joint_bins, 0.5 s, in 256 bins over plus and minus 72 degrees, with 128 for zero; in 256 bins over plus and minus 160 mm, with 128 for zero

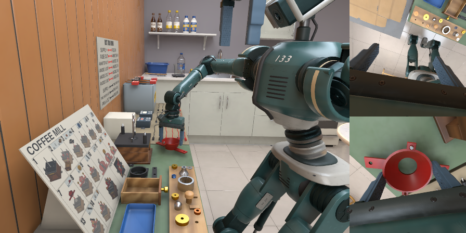R joints 93 74 -122 113 -101 62 -19, 366 -363 810, 1 0 -100, 87 -50 0, 90. L joints 145 53 -104 101 -51 113 -128, 350 261 1249, 0 0 -100, 0 -100 0, 110. Torso joints 389. Base. Camera 533 688 1224, -16 -95 -26, -99 16 3

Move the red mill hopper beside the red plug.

128 137 128 126 129 129 82 186 128 128 128 128 128 128 128 255 128 128 128 128
